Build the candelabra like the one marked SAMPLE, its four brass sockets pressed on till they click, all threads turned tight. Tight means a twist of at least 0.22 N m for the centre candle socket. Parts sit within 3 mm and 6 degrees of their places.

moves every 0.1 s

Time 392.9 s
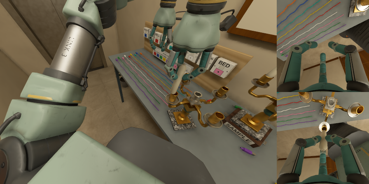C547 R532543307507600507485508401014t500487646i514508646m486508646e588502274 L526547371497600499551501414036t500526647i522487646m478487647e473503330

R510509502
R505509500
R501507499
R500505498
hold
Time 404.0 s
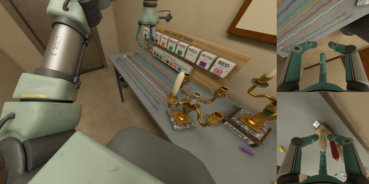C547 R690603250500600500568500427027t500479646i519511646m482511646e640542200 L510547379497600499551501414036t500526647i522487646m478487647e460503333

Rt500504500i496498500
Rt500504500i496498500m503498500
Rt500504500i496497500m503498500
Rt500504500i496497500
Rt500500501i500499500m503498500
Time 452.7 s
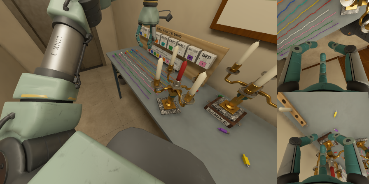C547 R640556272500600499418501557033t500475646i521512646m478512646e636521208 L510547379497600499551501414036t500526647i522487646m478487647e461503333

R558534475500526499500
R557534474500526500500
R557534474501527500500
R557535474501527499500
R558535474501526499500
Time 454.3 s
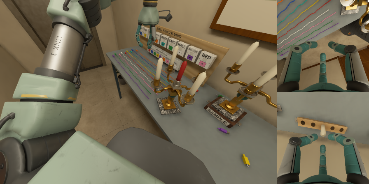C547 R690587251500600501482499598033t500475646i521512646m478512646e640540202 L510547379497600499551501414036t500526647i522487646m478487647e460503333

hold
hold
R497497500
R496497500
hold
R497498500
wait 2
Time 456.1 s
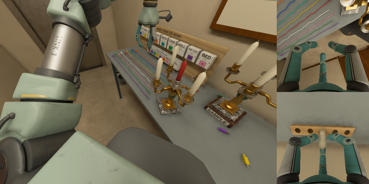C547 R689602251500600500497500600033t500475646i521512646m478512646e640546200 L510547379497600499551501414036t500526647i522487646m478487647e460503333

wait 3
R498498499
hold
hold
Rt500504500i497498500m504498500
hold
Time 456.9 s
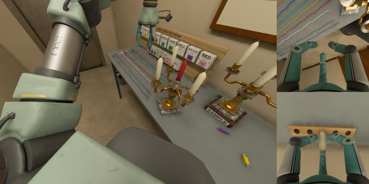C547 R689603251500600500497500600030t500477646i520512646m479512646e640546200 L510547379497600499551501414036t500526647i522487646m478487647e460503333

Ri497498500
Rt500504500i497498500m504498500
Ri497498500m504498500
Rt500504500i497498500m504498500
Rt500504500i496498500m504498500
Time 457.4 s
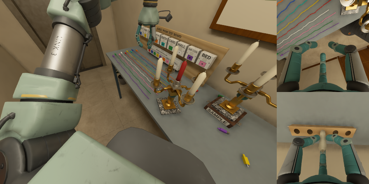C547 R689603251500600500497500600019t500482646i516509646m485509646e640546200 L510547379497600499551501414036t500526647i522487646m478487647e460503333

Rm504498500
Rt500499500i496498500m500499500
Rt500503499i496498498m504497498
Rt500509496i489494494m512493493
Rt500515493i484491490m519490489
R498497500i483490489m519490488
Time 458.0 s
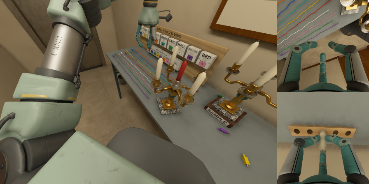C547 R689603251500600500497500600015t500484646i513508646m487508646e640546200 L510547379497600499551501414036t500526647i522487646m478487647e460503333

R498494500t500514493
R498487500
R497479500m517490489
R495471501500499500500
R491466503500498500500
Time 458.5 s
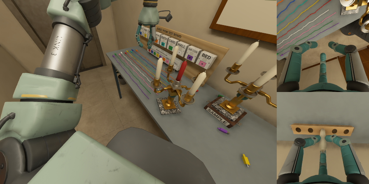C547 R689598252500600500496500600014t500485646i513507646m487508646e640545200 L510547379497600499551501414036t500526647i522487646m478487647e460503333

R484461506500496500500
R477457509500494500500
R470452513500492500500
R464447516500491500500
R460443518500490500500
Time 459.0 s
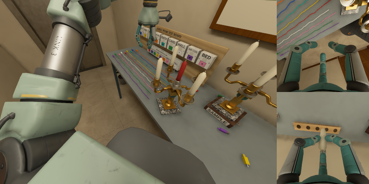C547 R681582256500600500488500599014t500485646i513507646m487508646e639538200 L510547379497600499551501414036t500526647i522487646m478487647e460503333

R458441519500489500500
R457440520500489500500
R457440520500489500500
R457441521500489500500i484490490m516489490e488457518
R456441522500489500500
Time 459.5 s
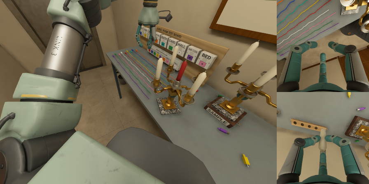C547 R665559264500600500474500596014t500485646i513507646m487508646e637526204 L510547379497600499551501414036t500526647i522487646m478487647e461503333

R456442524500488500500
R455443526500488500500
R455445529500488500500
R455448531500488500500e475456534
R455452535500488500500e472458537
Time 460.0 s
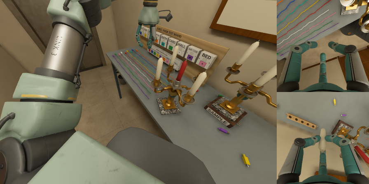C547 R648537275500600500458500591014t500485646i513507646m487507646e629508213 L510547379497600499551501414036t500526647i522487646m478487647e461503333

R456457538500488500500
R457464542500487500500
R458471547500487500500
R458479551500487500500
R458486555500487500500
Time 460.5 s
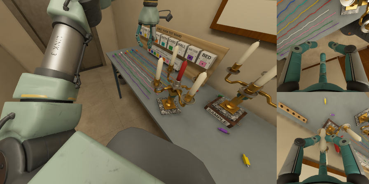C547 R632523292500600500443500582014t500485646i513507646m487507646e618495230 L510547379497600499551501414036t500526647i522487646m478487647e461503333

R457493557500488500500
R456498558501488500500
R455503556501488500500
R453507553501488500500
R451512549500488500500
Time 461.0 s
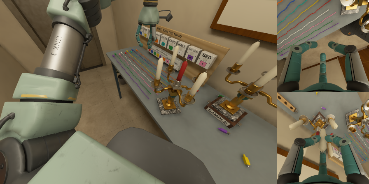C547 R615523315500600500430500572014t500485646i513507646m487507646e606494251 L510547379497600499551501414036t500526647i522487646m478487647e461503332

R448515545500488500500
R445519542500488500500
R442521539501488500500
R441523536501488500500
R441524533500488500500
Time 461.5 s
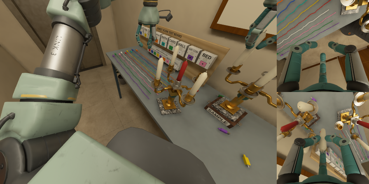C547 R594530332500600500419500559014t500485646i513507646m487507646e595498266 L510547379497600499551501414036t500526647i522487646m478487647e461503332

R444524530500489500500
R449523526500490501500
R458520520500493501500
R469515513501494501500
R480509507
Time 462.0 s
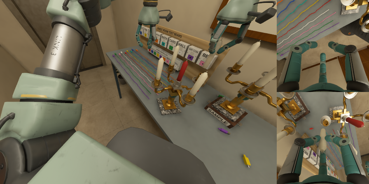C547 R575539343500600499413500548014t500485646i513507646m487507646e585503277 L510547379497600499551501414036t500526647i522487646m478487647e461503332

R490504502501498500500
hold
hold
hold
Rt500514492i485489490
hold
